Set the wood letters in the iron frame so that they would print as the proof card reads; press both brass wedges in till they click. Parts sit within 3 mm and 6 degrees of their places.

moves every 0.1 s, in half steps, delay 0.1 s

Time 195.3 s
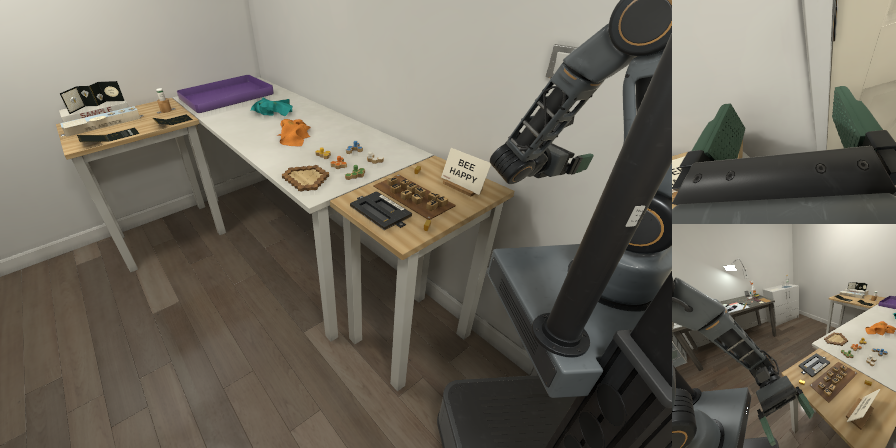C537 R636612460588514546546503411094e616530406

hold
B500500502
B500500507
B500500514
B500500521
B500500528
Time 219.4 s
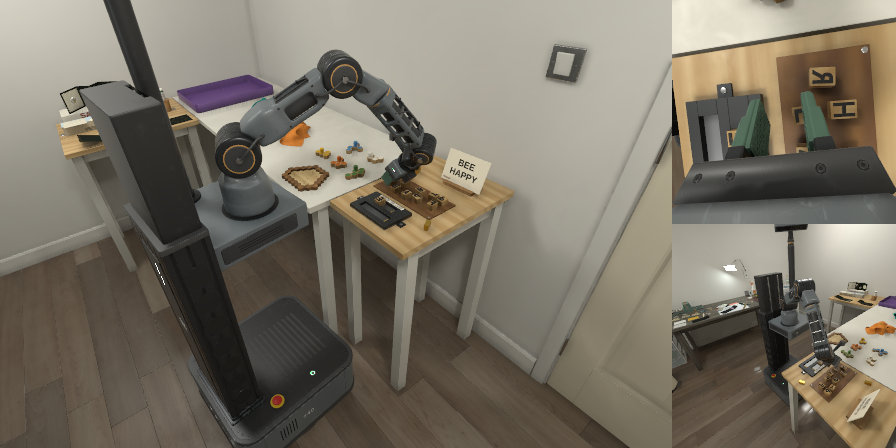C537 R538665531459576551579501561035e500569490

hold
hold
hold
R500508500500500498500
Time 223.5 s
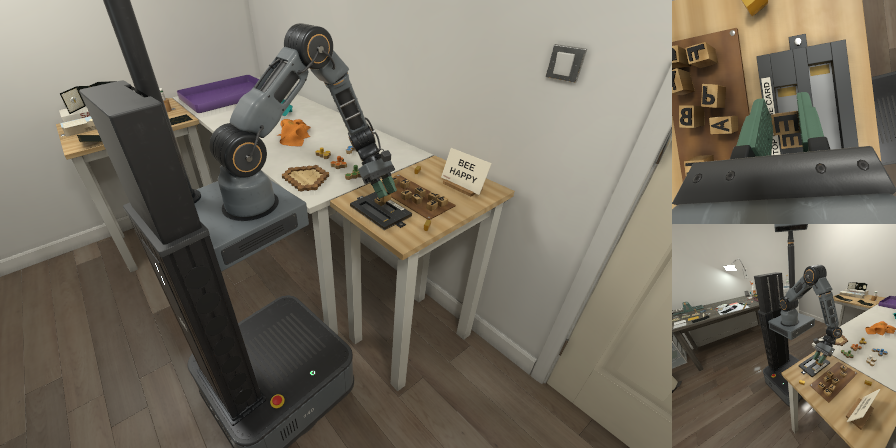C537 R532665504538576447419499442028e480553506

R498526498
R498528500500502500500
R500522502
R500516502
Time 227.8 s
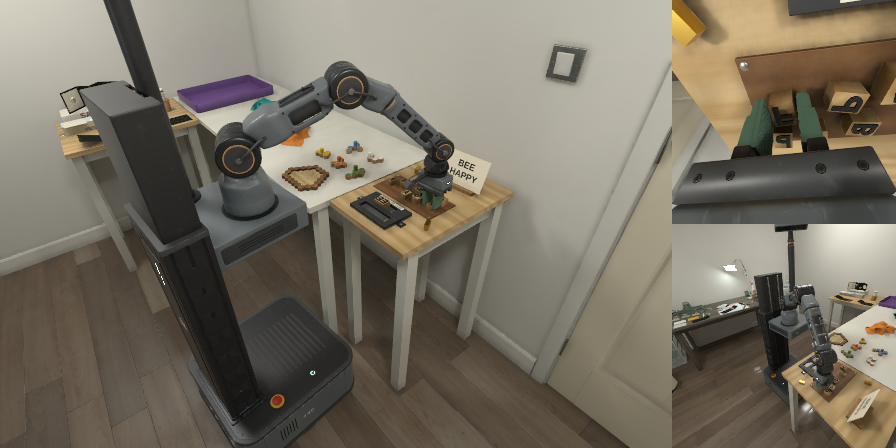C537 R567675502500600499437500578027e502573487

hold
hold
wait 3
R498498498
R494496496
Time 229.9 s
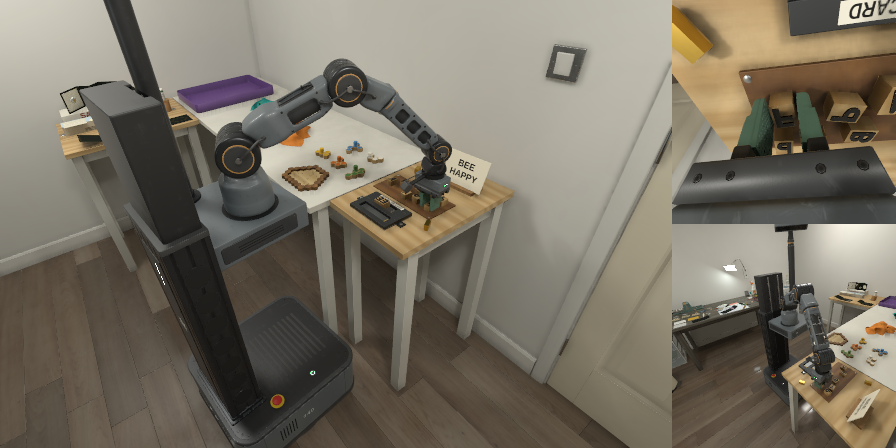C537 R564672501498600499438500578028e500569487

R478462570476520542500
R474484582470522546500
R476500574472520542500
R480512556478516532500
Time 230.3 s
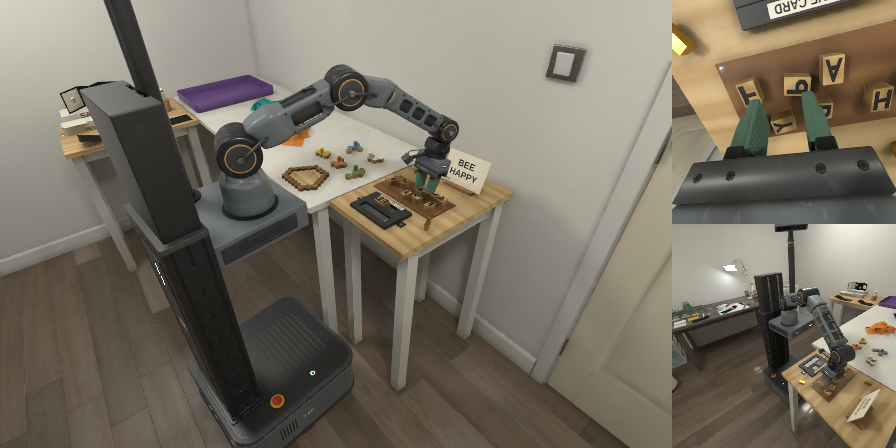C537 R560665514471594484448498586038e503585498

R486516538486510520500
R492512520492504510500
hold
hold
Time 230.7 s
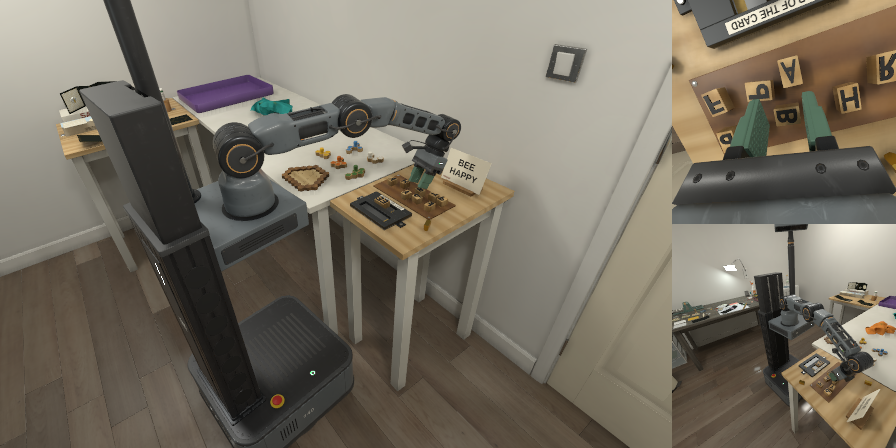C537 R558667521458588478454501589038e504599501

hold
R500510498
R502518498502500502500
R502522498
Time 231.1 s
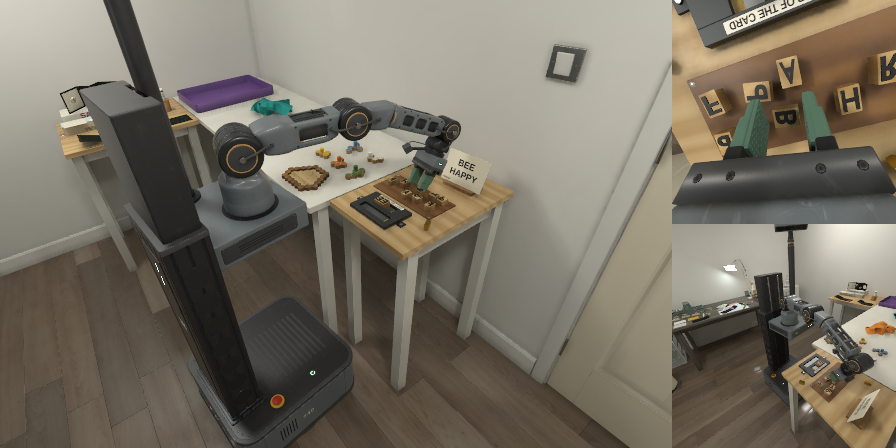C537 R558669521458588478454500589038e505601501

R502522500500500500462
R500516500
R500510500
R500504500
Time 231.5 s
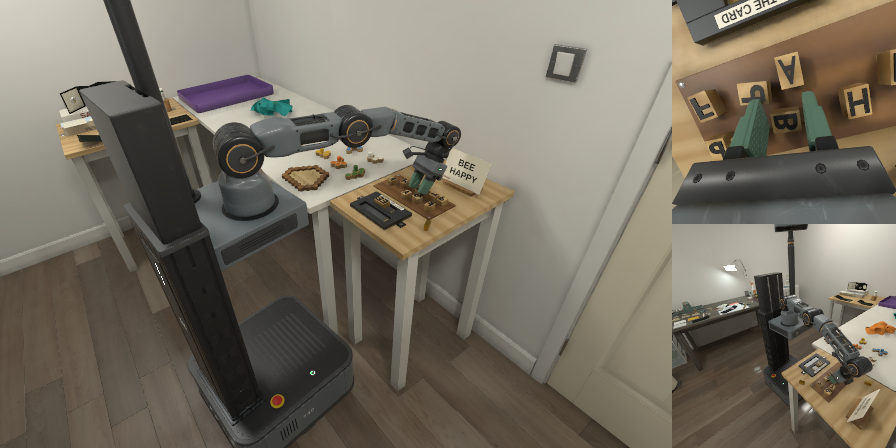C537 R559673521458588478454500589038e505605501

hold
hold
hold
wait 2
R500476500
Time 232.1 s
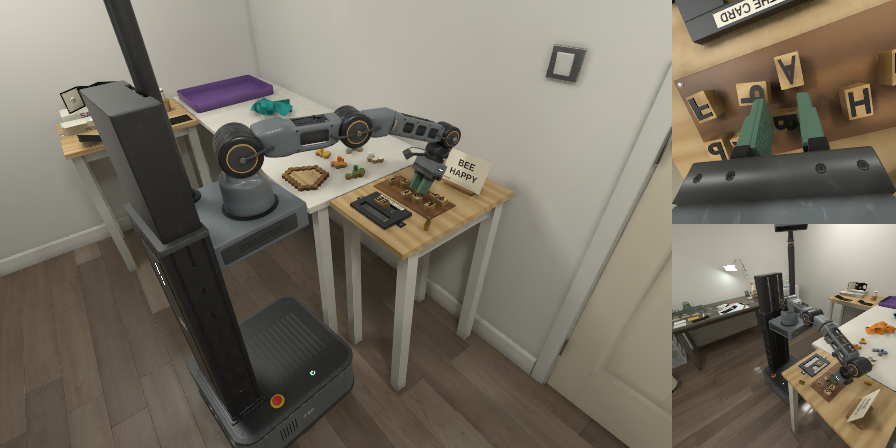C537 R559673521458588478454500589029e505605501

R498452498502496500500
R488456488506482496500
R476478476510466494500
R470490472512456492500
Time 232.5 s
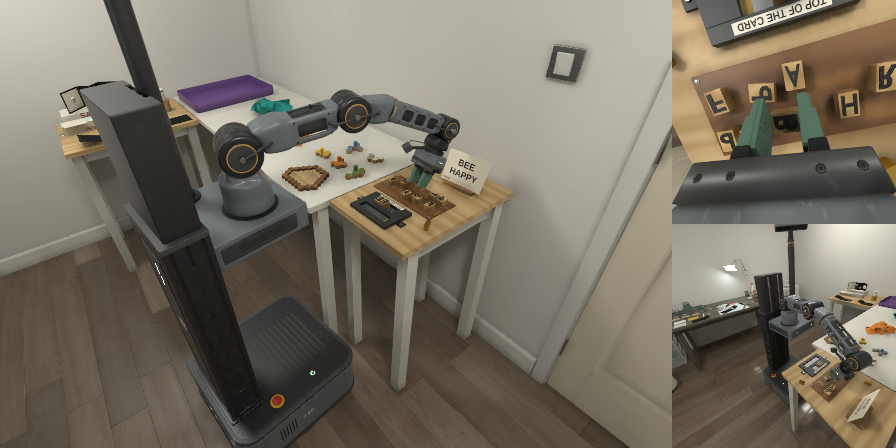C537 R556666518462590477443497582029e503587500

R468492470512446492500
R464496464510430490500
R462498460508414488500
R460500460504406490500
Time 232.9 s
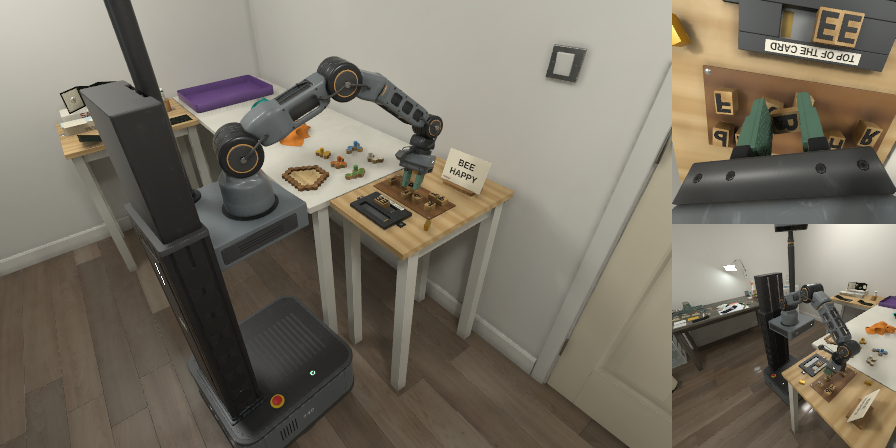C537 R549665511483594471411498545029e495567499

R462502462498406492500
R464502464492406494500
R462502468486408494500
R460504472482418496500
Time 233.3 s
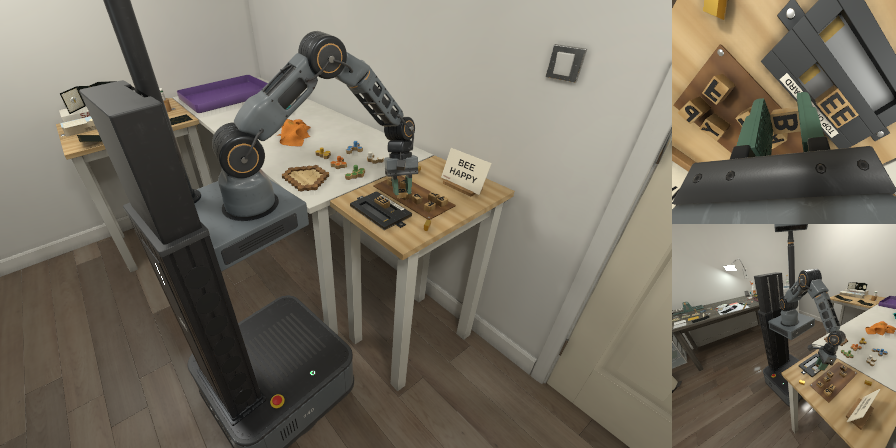C537 R541665503511593464403502477029e486554498

R464506476482434498500
R474506482484454498500
R482504488490472498500
hold
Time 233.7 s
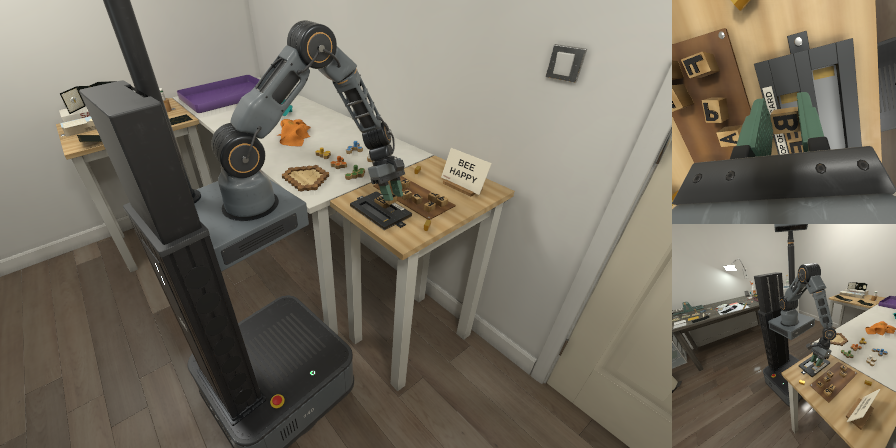C537 R535666500526589462417500444029e482550498

hold
hold
hold
R500512500498498500500
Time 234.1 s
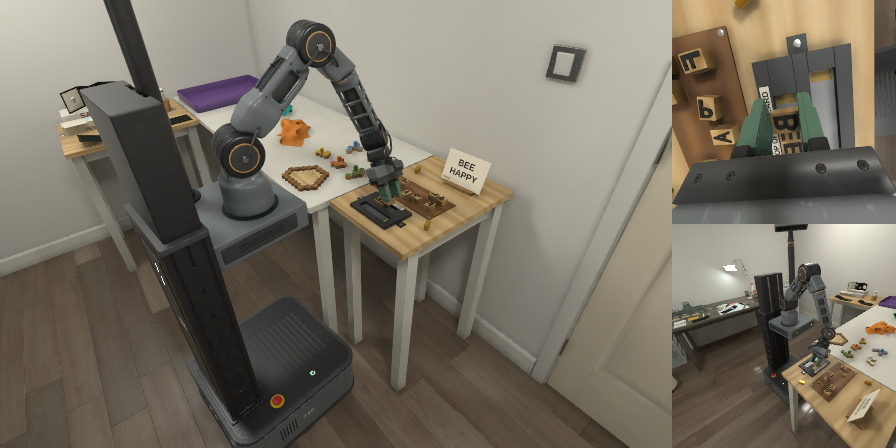C537 R534666499526589462418499443029e482550498

R502524500
R502528500
R500522500
R498516502
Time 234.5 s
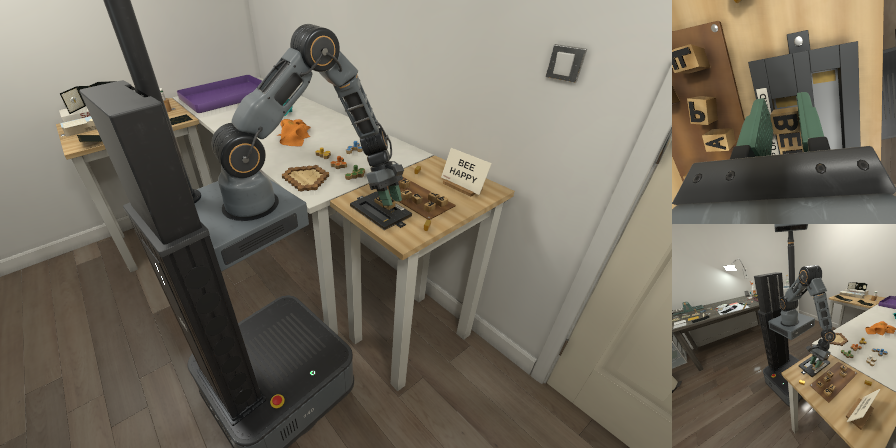C537 R535671499526588461418499442029e485553499

R498514504
R498510502
R498508502
hold
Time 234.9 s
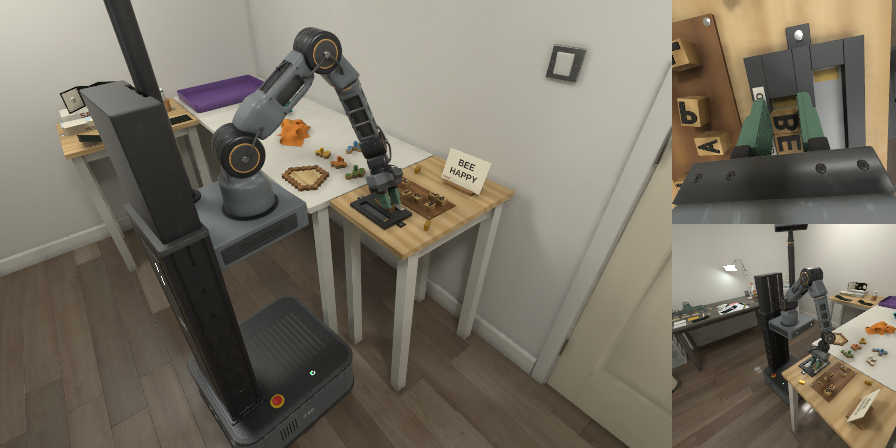C537 R534673500526588461418499442029e486555500

hold
hold
R500502500500500502510
R500502500500500502507
R500502500500500500500
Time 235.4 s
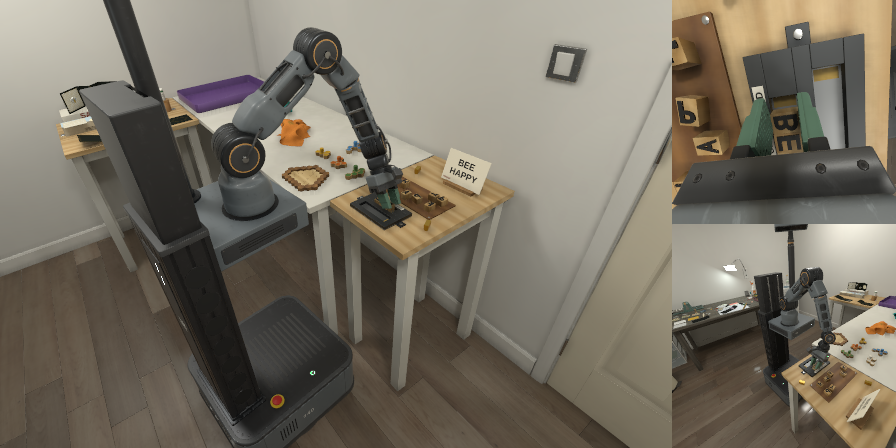C537 R534673500526588461419498442033e486555500

hold
R500486500
R500464500
R522448502498502498504
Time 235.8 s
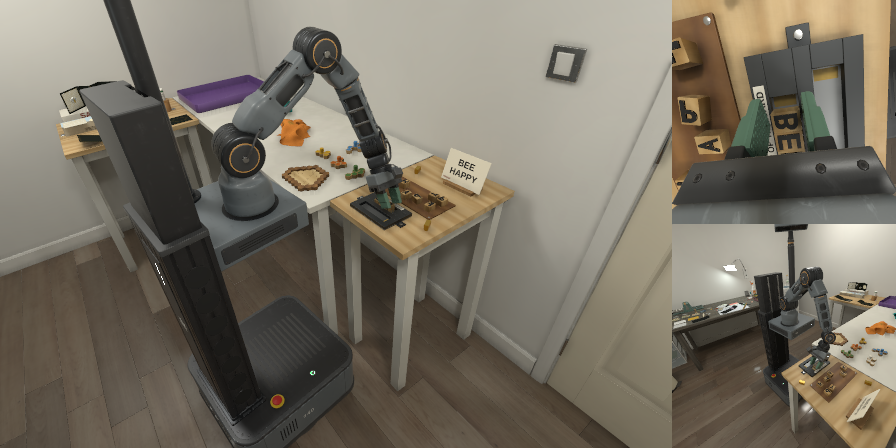C537 R534670500526588461419499442036e484553499

R556446504492502496500
R588458506488504492500
R600476508484506490500
R604492508484506488500
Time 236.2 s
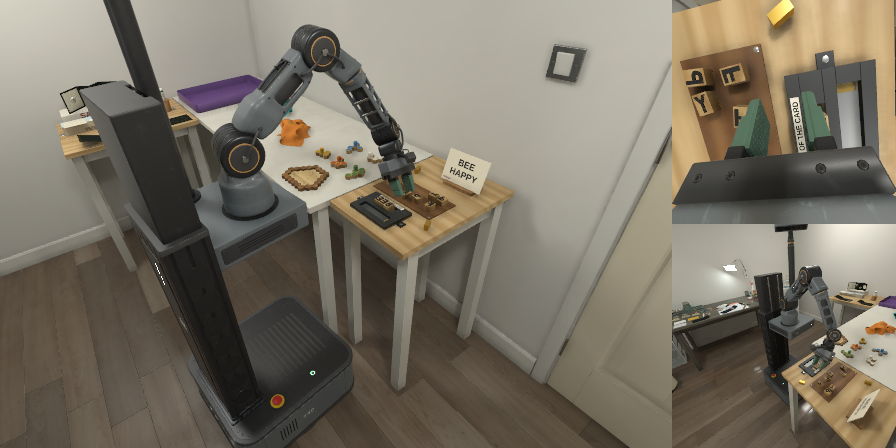C537 R550661501529584454417498444040e487555499

R606502510484506488500
R600510508484504488500
R590518508486504490500
R572522506490502492500
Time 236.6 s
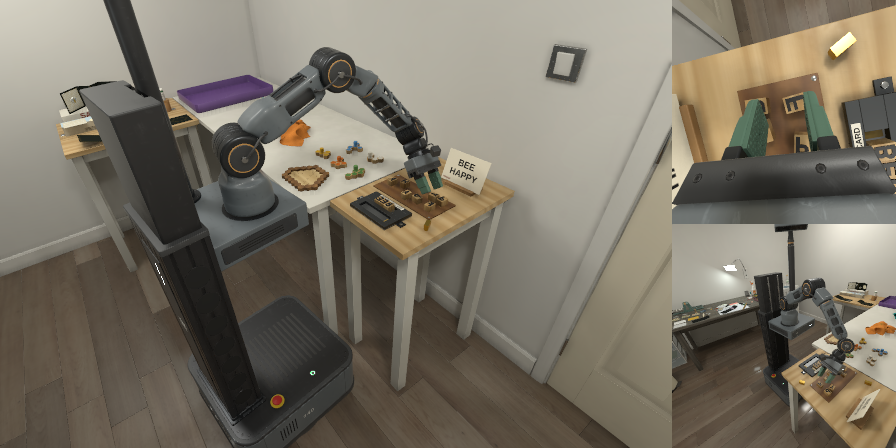C537 R571663503533576444415498448040e496571503

R550520504494502494500
R528514502496500496500
hold
hold
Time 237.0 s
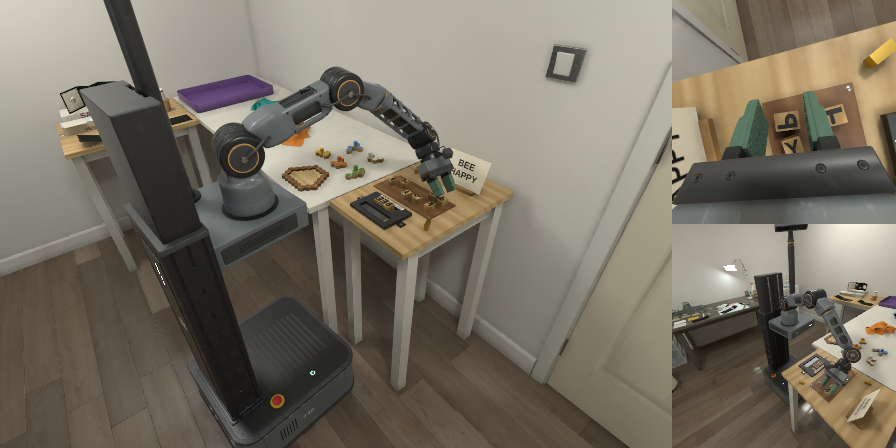C537 R578666504534573441414499448040e499580504

hold
R500510500
R500520500
R500524500502498500500
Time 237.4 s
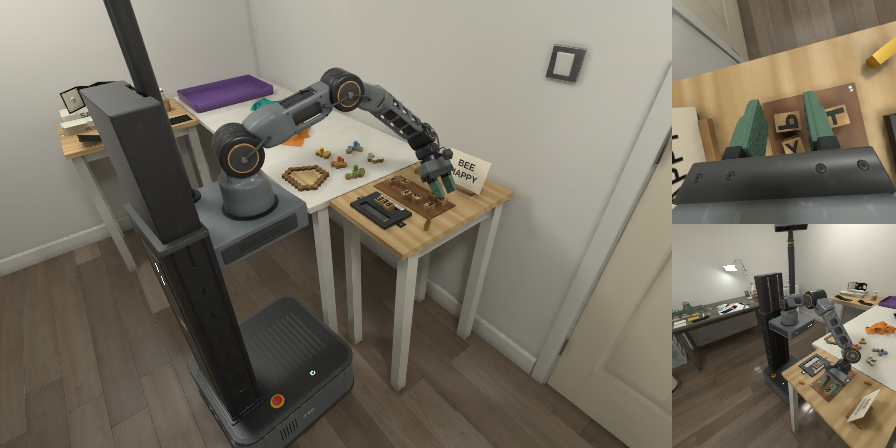C537 R578668504535573441414499448040e499581504

R500520502502498500460
R500516500500500500500
R500512500
hold
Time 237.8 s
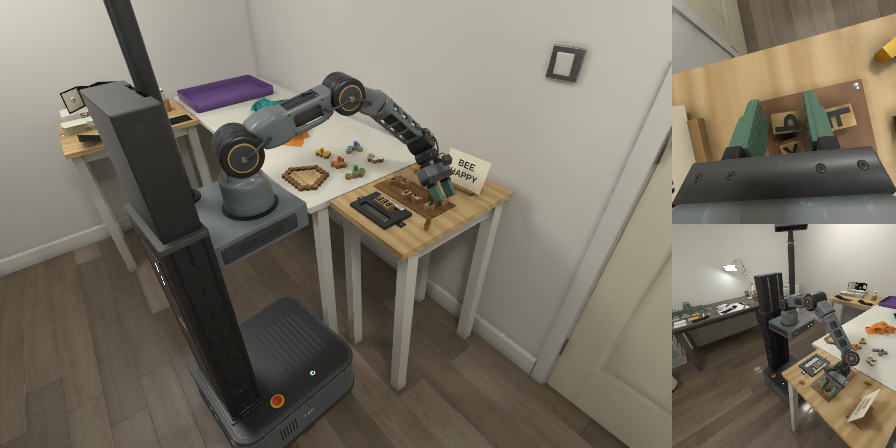C537 R578672504535573442415499448040e500583504

hold
hold
hold
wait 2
R500474500
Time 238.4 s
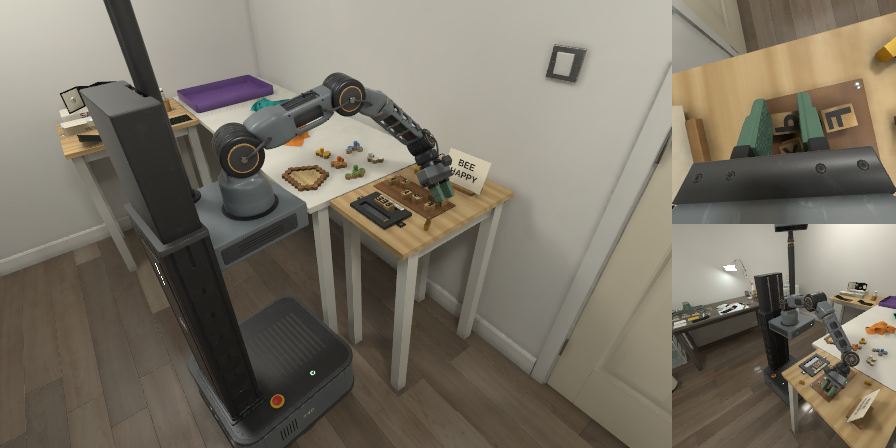C537 R578672504535573442415499448028e500583504

R494452500504504498500
R468452496522522492500
R440470490542544486500
R428486488552562484500
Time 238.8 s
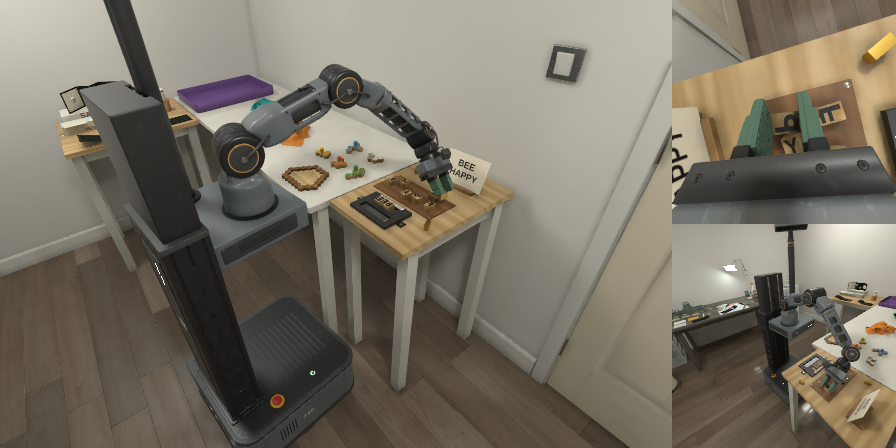C537 R574664503532578446410508457028e496571501

R428496490554570486500
R432504494554576490500
R434504496552578494500
R436506500548582498500
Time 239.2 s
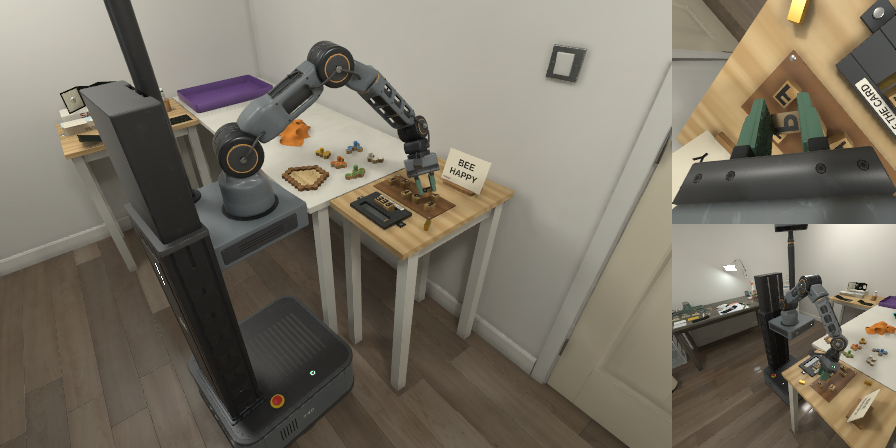C537 R559663502518592466404524513028e491559495

R438506502546584502500
R440504504542586508500
R442502506538586514500
R442502508534586520500
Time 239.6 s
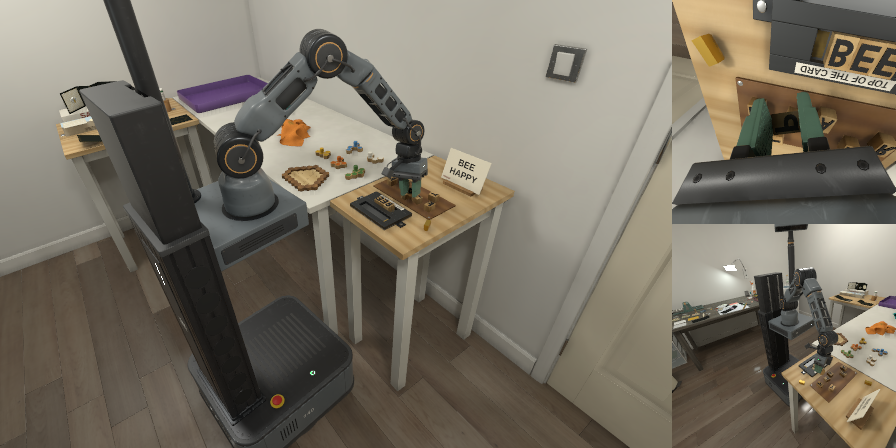C537 R546664502502599490430509571028e489553489

R444502510532586524500
R446500510528586530500
R448500510526586536500
R450500510522584542500
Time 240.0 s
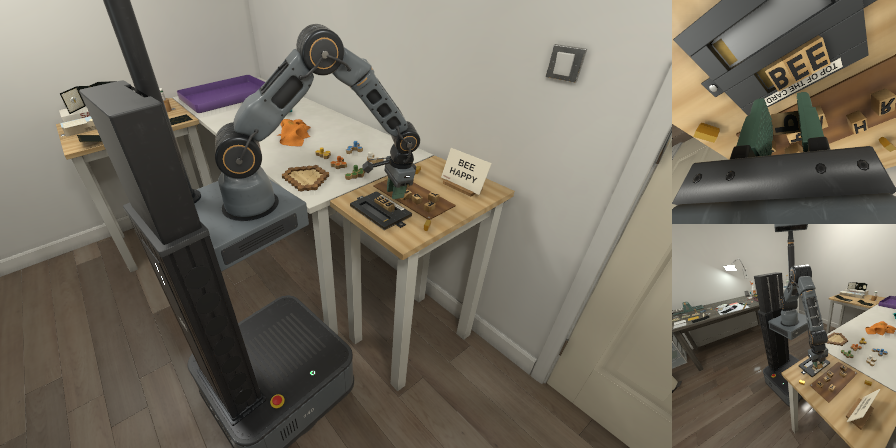C537 R534664504486598515486483598028e488551484

R452498508518580546500
R452498508514578550500
R452500506510574554500
R454502504506566554500
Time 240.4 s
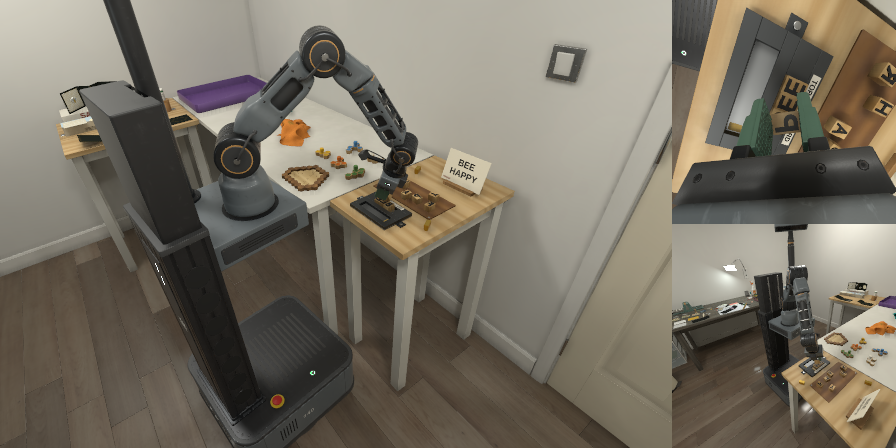C537 R524664506470587539550479584028e490552479

R458506502504554550500
R466506502502538538500
R476506500502524526500
R488502500500512512500
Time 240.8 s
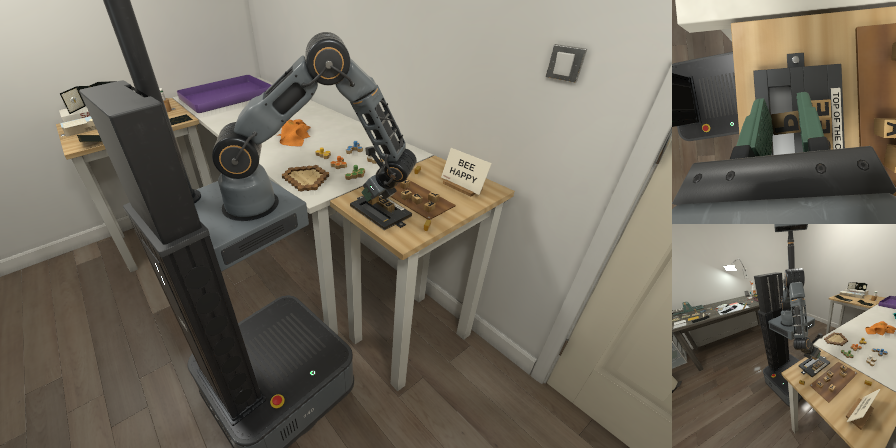C537 R516664507461575554580498560028e493555476

R496502500500504504500
hold
hold
R502512500
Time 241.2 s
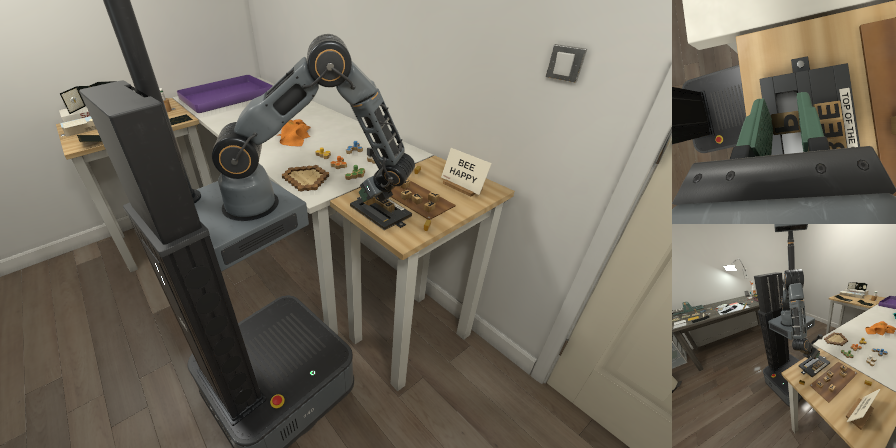C537 R515665507460573555582501558028e493555476

R502524500
R502526500
R500522500
R500516500
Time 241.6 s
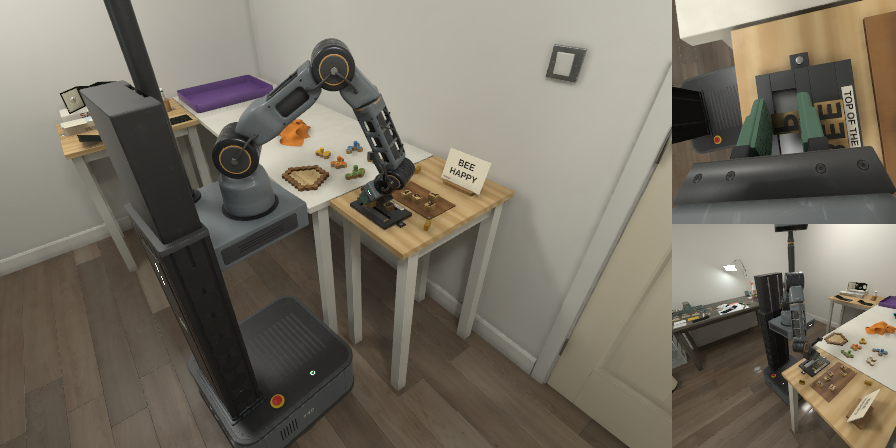C537 R515669507460573555582501558028e496558476

R500514500
R500512500
R500508500
hold
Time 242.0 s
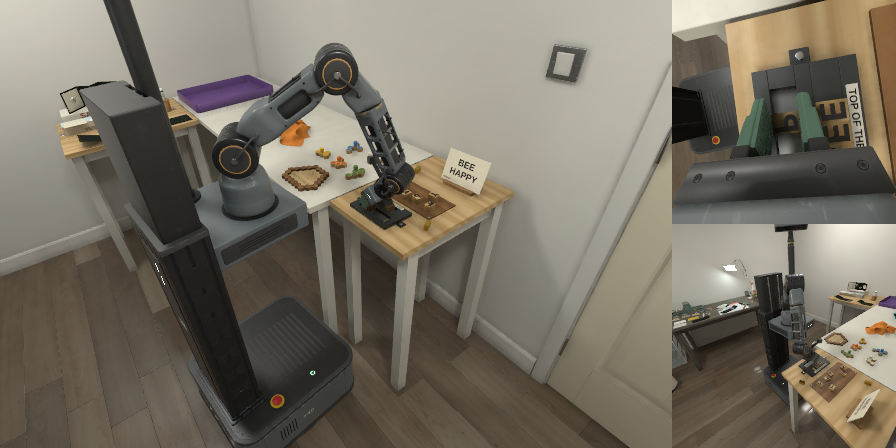C537 R515672507460573555582501558028e497560476

hold
R500502500500500500510
R500502500500500500507
hold
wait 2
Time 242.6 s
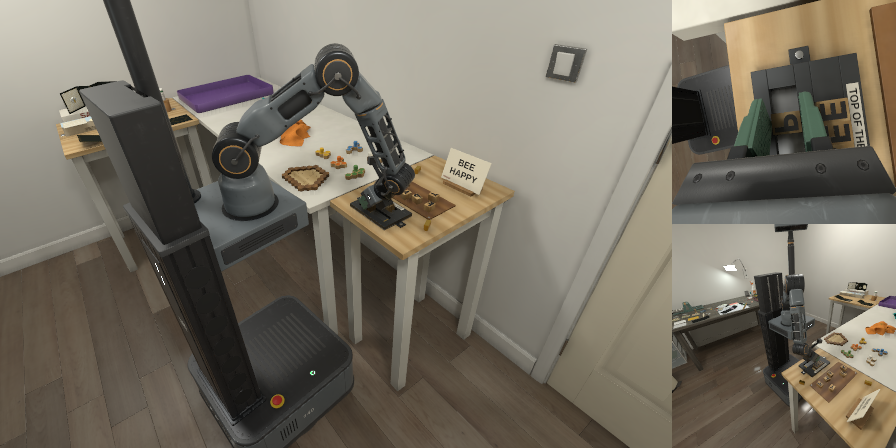C537 R515672507460573555582501558038e497560476

hold
R502486500
R504460502
R526446506494514498504
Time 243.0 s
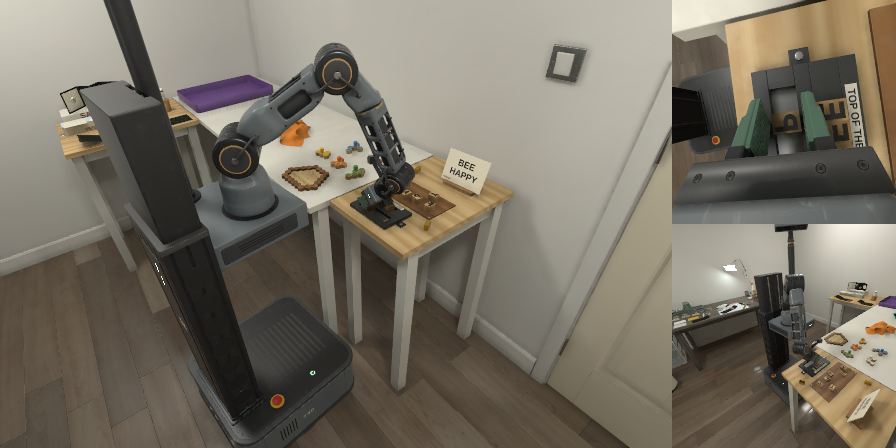C537 R516669507460573555582501558035e495558476

R566452516482540496500
R596468524476562494500
R606484526478574494500
R608494522484582492500
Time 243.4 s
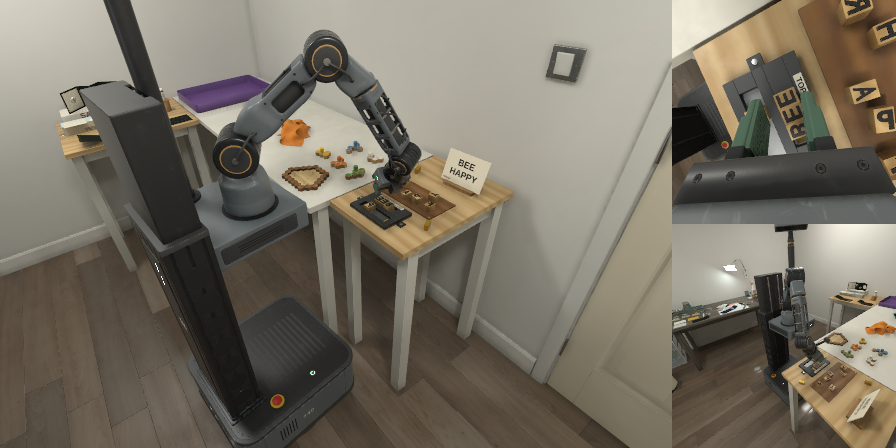C537 R533661511484582555597504522039e491552478

R608500518492586492500
R608504516500586490500
R608508514508586490500
R604512510516580490500
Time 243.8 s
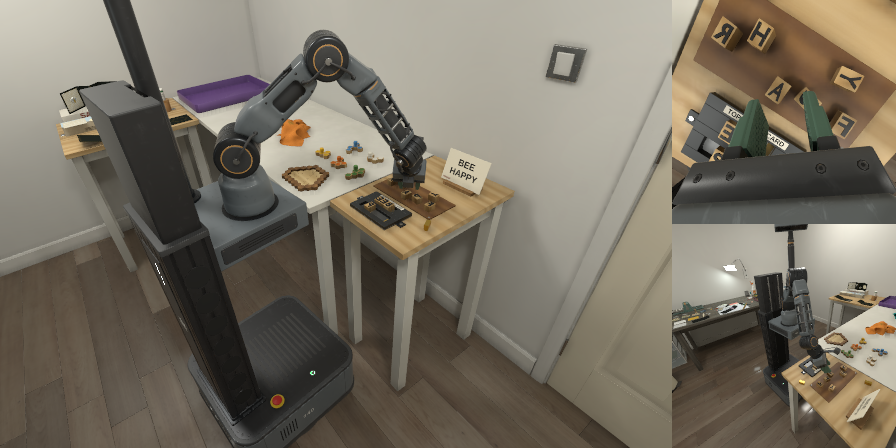C537 R555662514523583551592499461039e492555481

R594516508520568488500
R576518506516552490500
R554516504512534494500
R532512502508518496500
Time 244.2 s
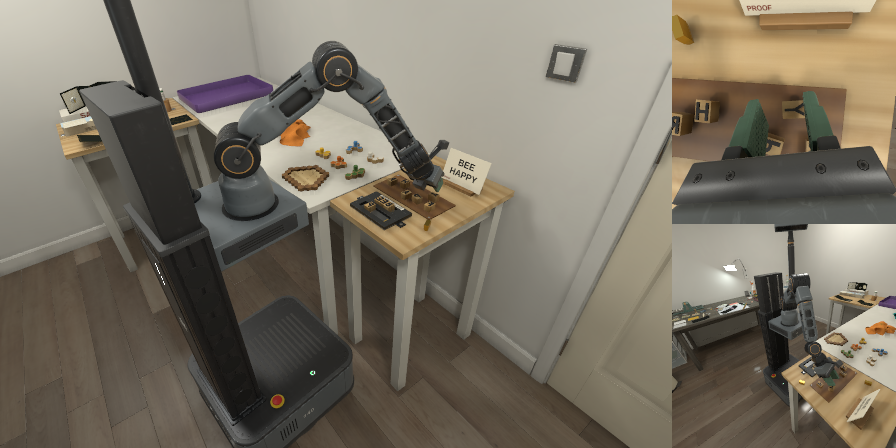C537 R571665516546575547571500429039e497561483

hold
R502502500500502498500
hold
R500500500
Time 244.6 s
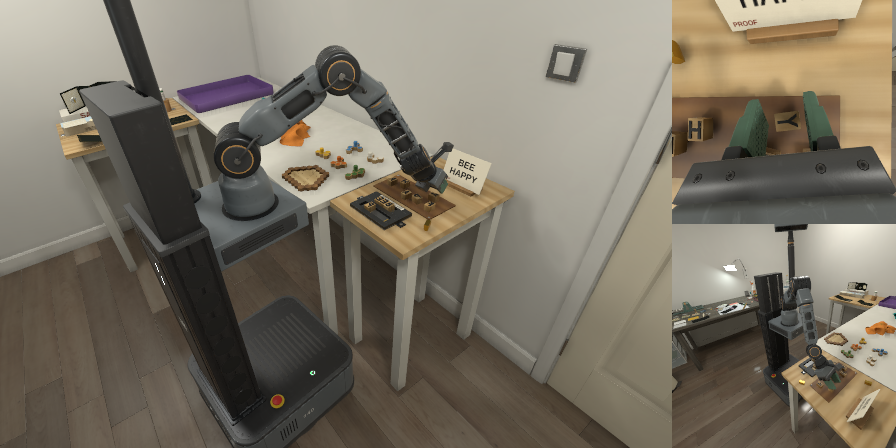C537 R573666516549574546568500427039e497563483

R500506500
R498516500
R498524500
R500524500
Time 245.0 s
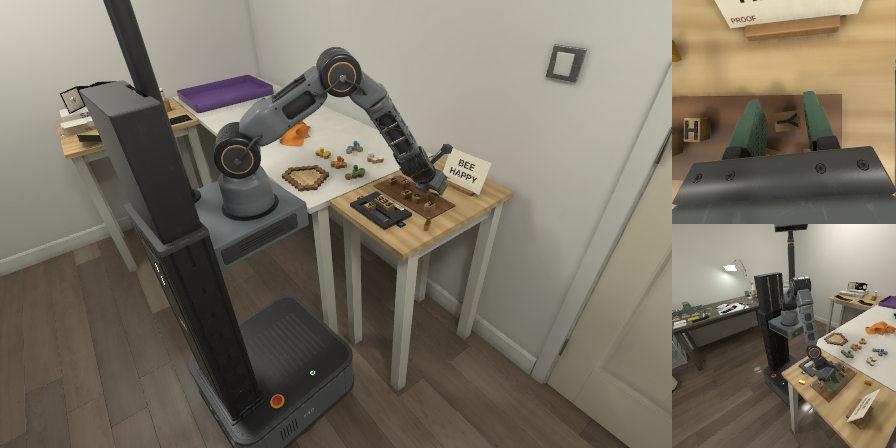C537 R573669516549574546568500427039e498564484

R500518500498500500460
R500514500
hold
R500502500
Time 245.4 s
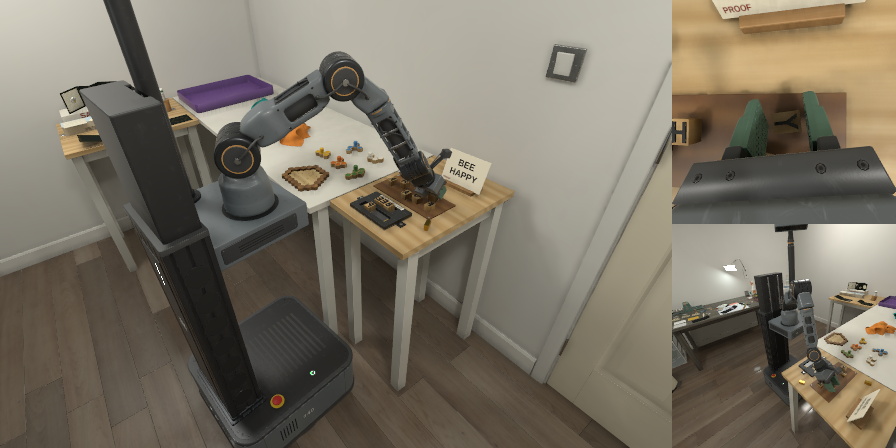C537 R573672516549575545568500427037e500566484

R500500500
hold
hold
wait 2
R498474500
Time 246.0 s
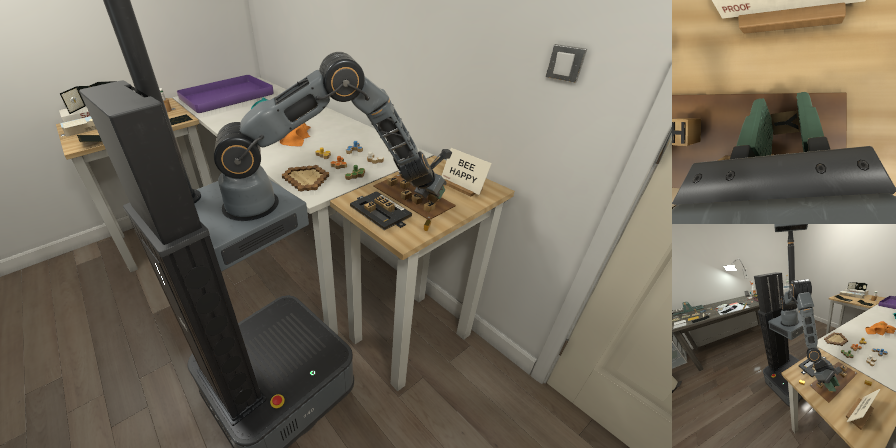C537 R573672516549575545568500427029e500566484

R488452500500496500500
R448452500490476504500
R408474498480450510500
R390490498478430512500
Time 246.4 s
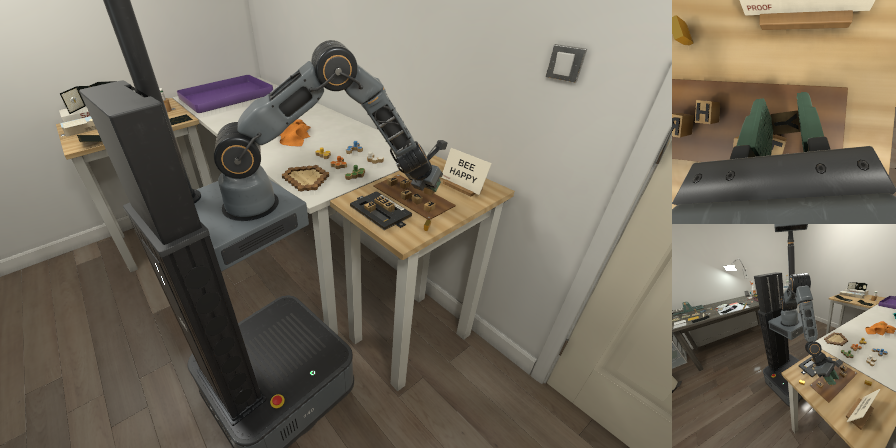C537 R563664516539579548580497440029e493557483

R386498498482420512500
R388502496490414512500
R388504492496412512500
R388506488506412510500
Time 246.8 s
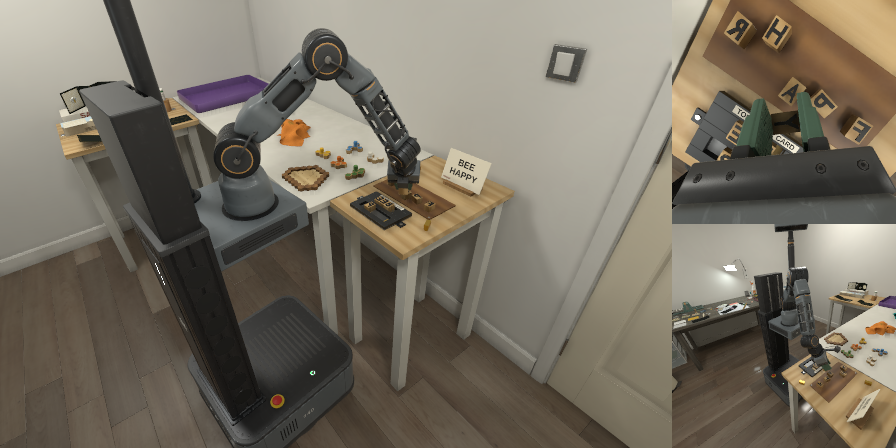C537 R540663515502585553600501495029e490552481

R388504488514416508500
R394504488518424508500
R404506488520436508500
R428508490518456506500
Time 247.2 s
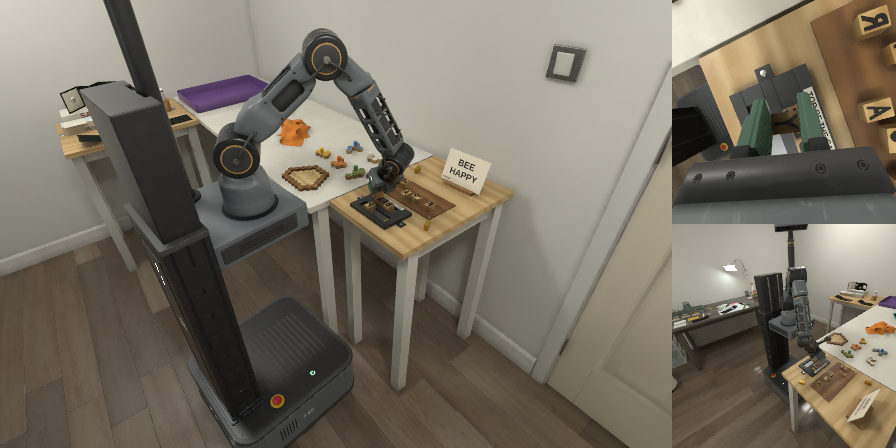C537 R518664513468577555588503548029e491553479

R452506492512474504500
R476502496506488502500
hold
hold
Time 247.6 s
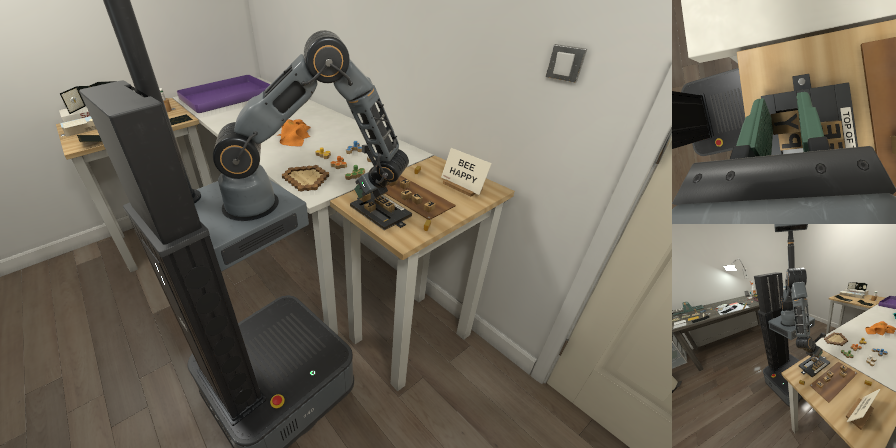C537 R511665512460573555581501558029e491554479

hold
R500514502
R500528502
R500530500500500498500
R500522500
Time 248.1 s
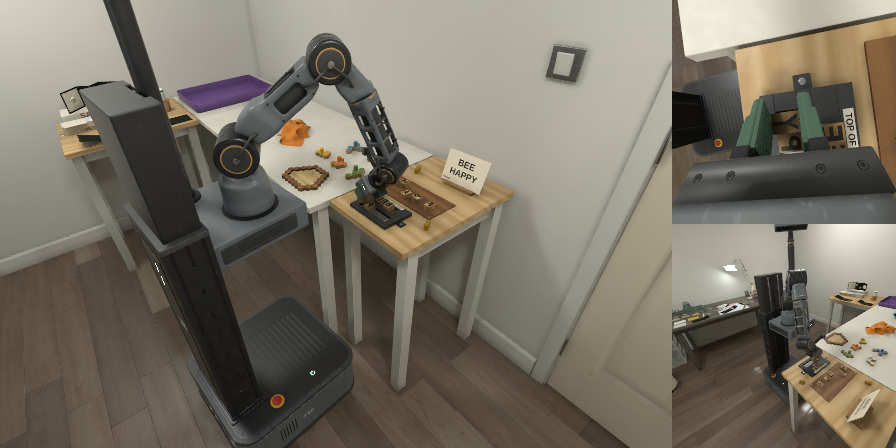C537 R511668512460573555581501558029e494557480

R498516502
R500514504
R500510502
R500508502
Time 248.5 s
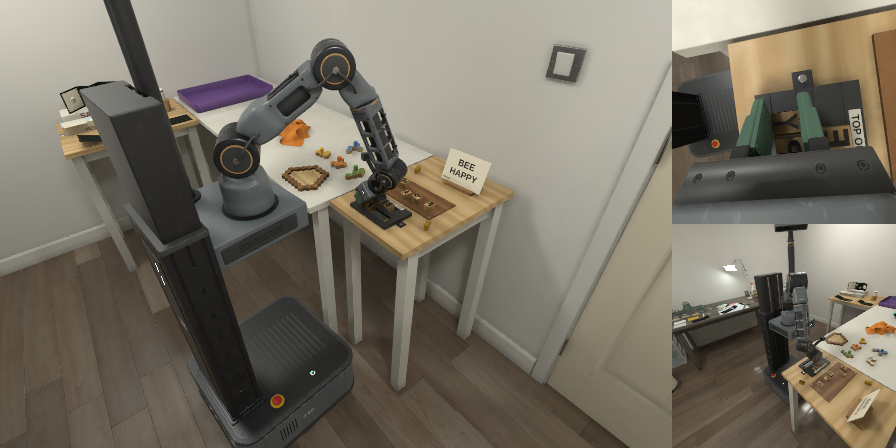C537 R511672512461574555582501558029e495559480

hold
hold
R500504502498500500510
R500504502498500500507
hold
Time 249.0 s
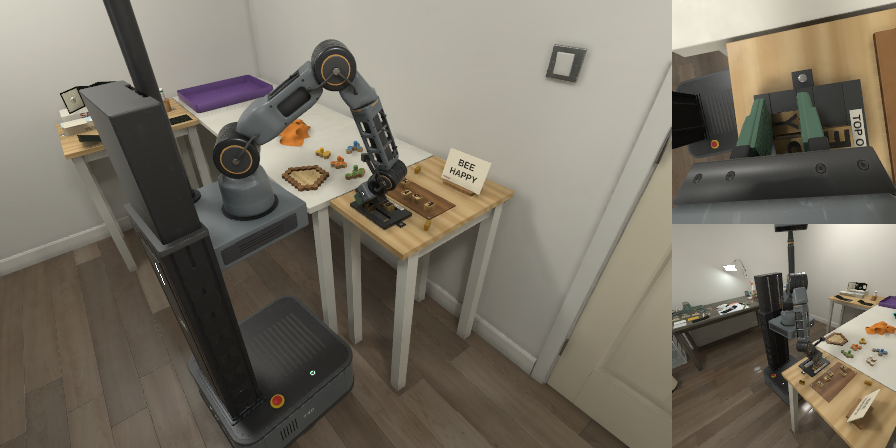C537 R511672512461574555582500558029e495558480

hold
hold
hold
R500488502
